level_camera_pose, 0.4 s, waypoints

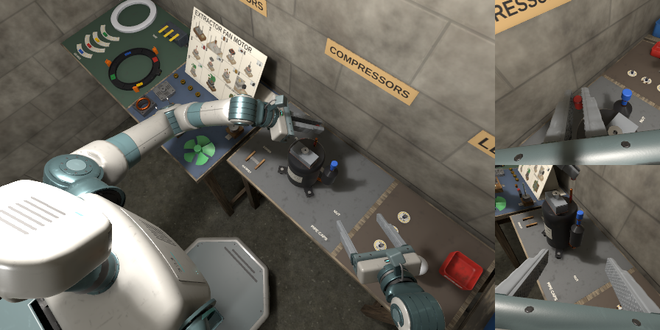R 224 782 159, -12 61 78, 99 0 15, 96. L 141 775 455, 83 55 9, 11 0 -99, 15. Base. Camera 1068, -9 91 40, 100 10 0
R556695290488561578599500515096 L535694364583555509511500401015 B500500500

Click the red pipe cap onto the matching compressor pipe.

L535691359583555507508500400000
